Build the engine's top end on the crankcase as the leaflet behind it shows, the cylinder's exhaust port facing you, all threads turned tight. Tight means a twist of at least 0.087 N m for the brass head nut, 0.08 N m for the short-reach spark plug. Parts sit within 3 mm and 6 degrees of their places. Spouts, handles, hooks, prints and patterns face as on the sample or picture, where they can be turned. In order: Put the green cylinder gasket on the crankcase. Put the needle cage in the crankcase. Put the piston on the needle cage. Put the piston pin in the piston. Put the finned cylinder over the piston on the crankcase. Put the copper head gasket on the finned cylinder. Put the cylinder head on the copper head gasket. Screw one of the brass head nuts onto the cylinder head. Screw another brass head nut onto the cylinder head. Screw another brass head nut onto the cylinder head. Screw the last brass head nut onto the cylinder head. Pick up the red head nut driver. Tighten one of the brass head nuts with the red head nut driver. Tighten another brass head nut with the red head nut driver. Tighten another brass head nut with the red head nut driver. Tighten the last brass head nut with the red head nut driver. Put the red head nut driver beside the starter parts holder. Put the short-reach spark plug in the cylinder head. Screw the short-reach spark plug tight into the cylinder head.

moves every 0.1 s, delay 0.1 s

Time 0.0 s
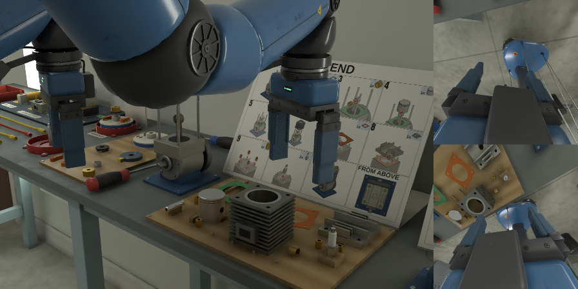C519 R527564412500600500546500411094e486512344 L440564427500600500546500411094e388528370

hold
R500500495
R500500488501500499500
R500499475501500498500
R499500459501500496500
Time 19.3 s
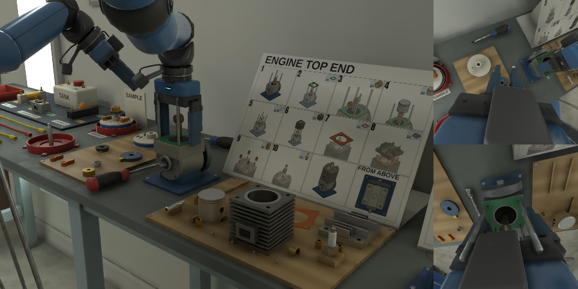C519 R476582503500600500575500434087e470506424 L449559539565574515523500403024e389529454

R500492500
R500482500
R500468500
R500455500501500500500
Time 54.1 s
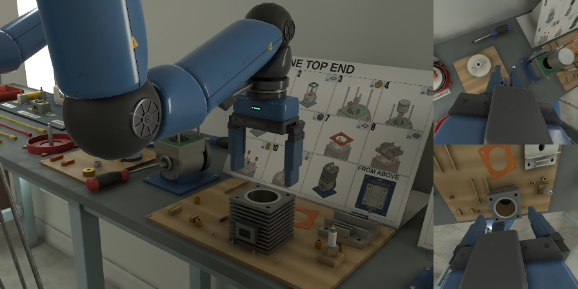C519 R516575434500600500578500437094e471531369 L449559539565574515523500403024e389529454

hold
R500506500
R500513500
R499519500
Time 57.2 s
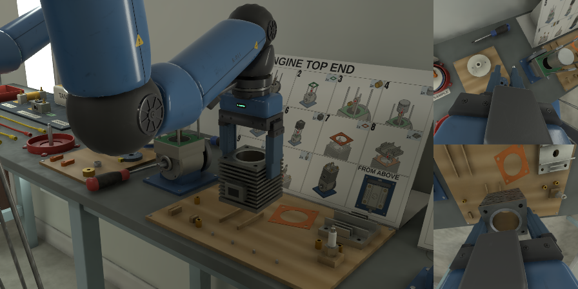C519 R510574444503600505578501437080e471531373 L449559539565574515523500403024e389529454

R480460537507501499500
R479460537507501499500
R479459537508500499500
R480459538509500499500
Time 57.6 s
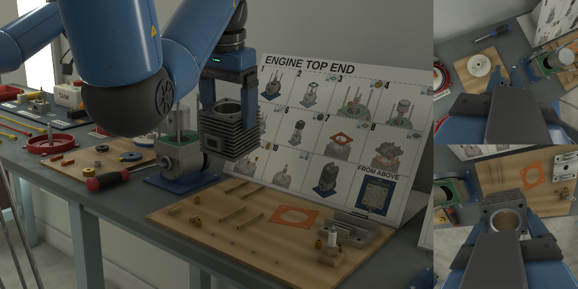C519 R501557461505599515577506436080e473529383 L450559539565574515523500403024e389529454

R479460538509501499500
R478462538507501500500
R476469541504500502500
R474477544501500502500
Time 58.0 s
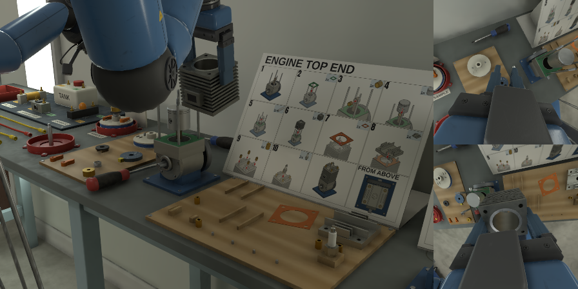C519 R492540478506596526576512436080e473525396 L449559539565574515523500403024e389529454

R473486544497500502500
R474495542493501503500
R479504532490501503500
R485511521489500502500
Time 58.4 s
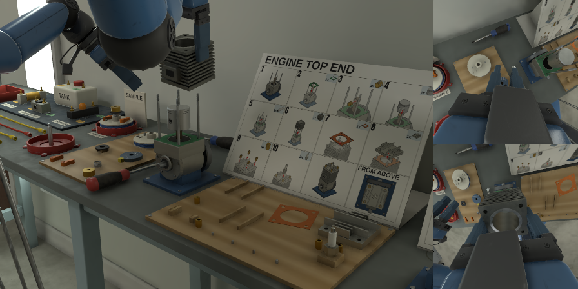C519 R480535497503598521575512435080e471514415 L449559539565574515523500403024e389529454

R492512508488500502500
R498510500488500501500
R501505497493500501500
hold
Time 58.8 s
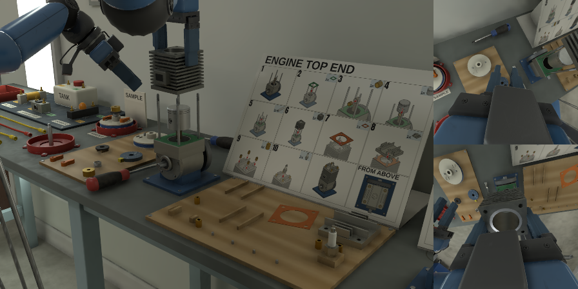C519 R476540503500600502575501434080e470505425 L449559539565574515523500403024e389529454

R500498498500500500500
hold
hold
hold
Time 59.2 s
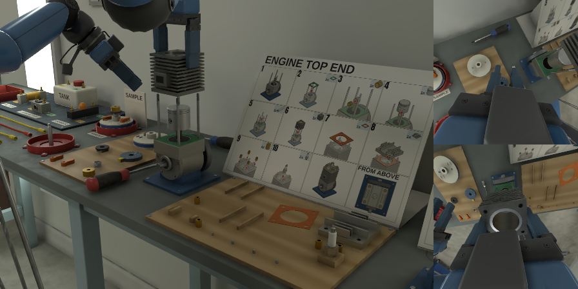C519 R476541503500600501575501434080e470505426 L450559539565574515523500403024e389529454

R500501499
R500505499500501500500
R499507499
R499509499
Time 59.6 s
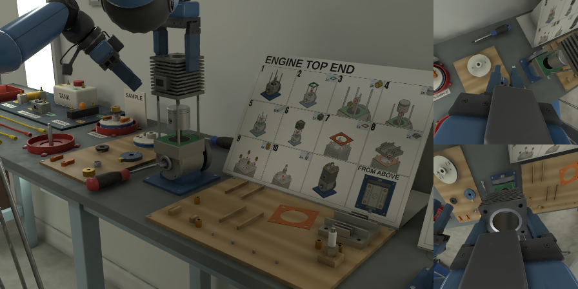C519 R476543503500600500574501433080e470505425 L449559539565574515523500403024e389529454

R499514499
R500519500
R500522500
R500523499
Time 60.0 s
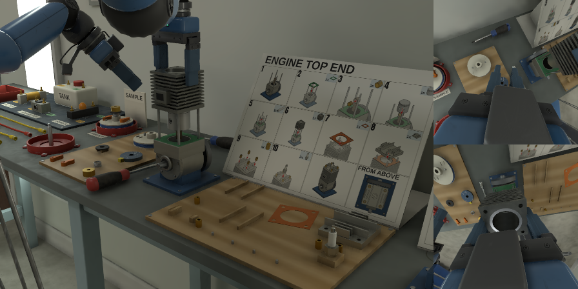C519 R476551503500600501574500433080e470506424 L449559539565574515523500403024e389529454

R499523499
R499523499
R500521499
R500520499
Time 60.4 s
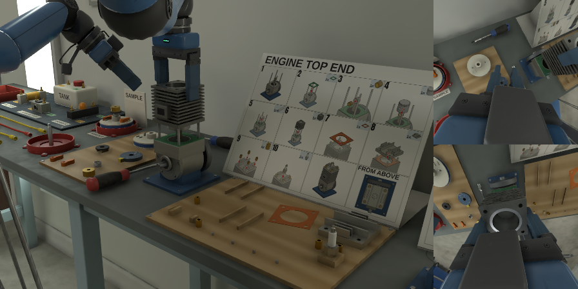C519 R476559503500600501574501433080e470507423 L449559538565574515523500403024e389529454

R499519499
R499518499
R499516499
R499514499
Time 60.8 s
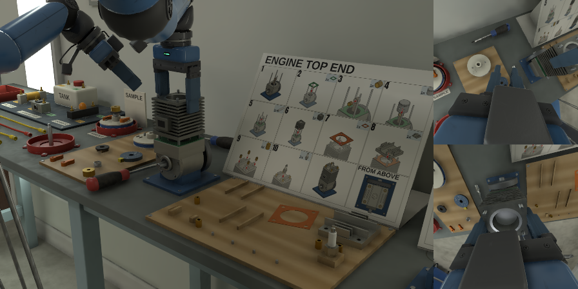C519 R476565503500600501574500433080e470507423 L449559538565574515523500403024e389529454

R499510499
hold
hold
hold
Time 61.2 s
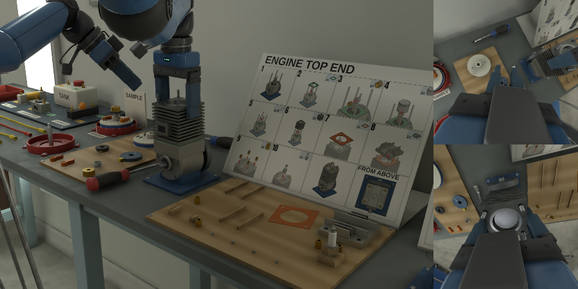C519 R476567503500600501574500433080e470508423 L449559539565574515523500403024e389529454

R499505499499500500511
hold
hold
hold
R500501500
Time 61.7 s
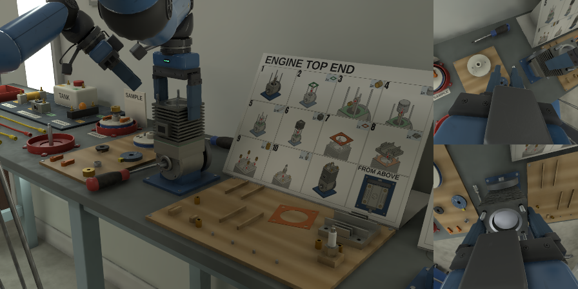C519 R476568503500600500574500433088e470507423 L449559538565574515523500403024e389529454

hold
R500495499
R500487499501500500500
R500475500
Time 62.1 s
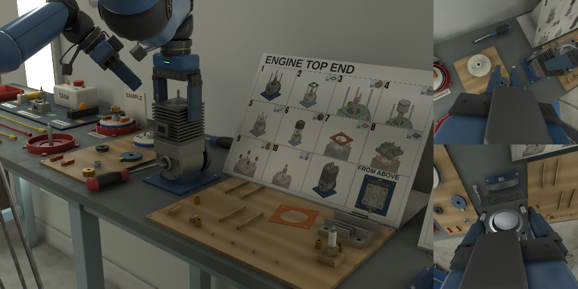C519 R476568503500600500574500433091e470507423 L449559539565574515523500403024e389529454

R500463500501500500500
R502458499501501500500
R505463496501503500500
R514475489502508500500
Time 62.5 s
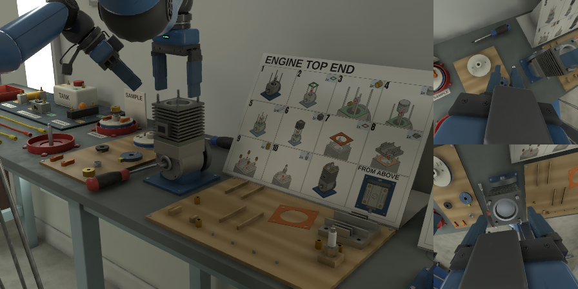C519 R476553502500600502574501433091e470508422 L449559539565574515523500403024e389529454

R527489478503516501500
R537501469503523501500
R543508464502527501500
R543516464500527501500
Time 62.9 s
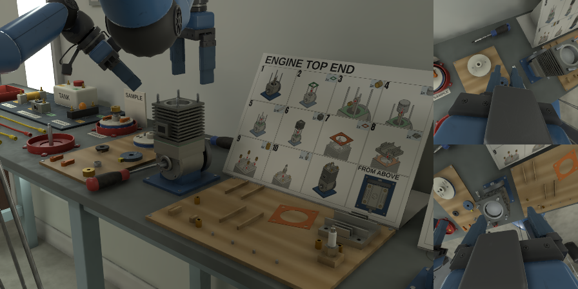C519 R487547494500600506557505418091e474513415 L449559539565574515523500403024e389529454

R540526466499525501500
R536533468498523501500
R534537470497522501500
R534538470496522501500
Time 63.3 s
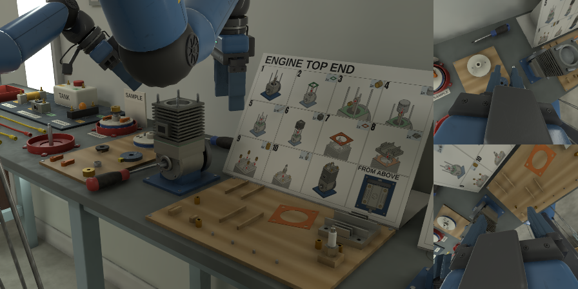C519 R505558479500600505521505402091e479520403 L449559539565574515523500403024e389529454

R534538470497522501500
R534538471498521500500
R533537471499521500500
R530533473499519500500
